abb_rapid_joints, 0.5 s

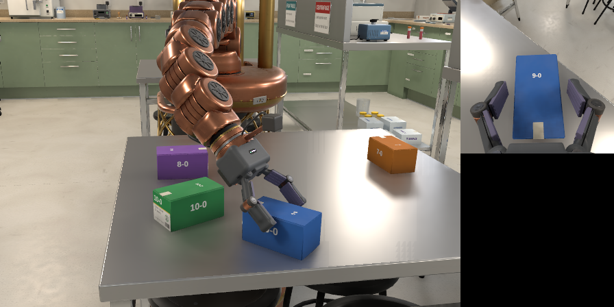R joints 7 30 4 4 50 19 97, 899 3 51, 52 53 -67, 71 -70 0, 86. Torso joints 583. Camera 1563 -190 376, -94 15 -31, 15 99 1
MoveAbsJ [7.1,29.6,3.9,4.5,49.9,19.0,97.4], vmax, fine, tool0;
g_MoveTo 86.0;
Set_torso [582.7];

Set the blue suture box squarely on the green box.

MoveAbsJ [6.9,30.5,3.8,3.9,50.2,18.8,97.6], vmax, fine, tool0;
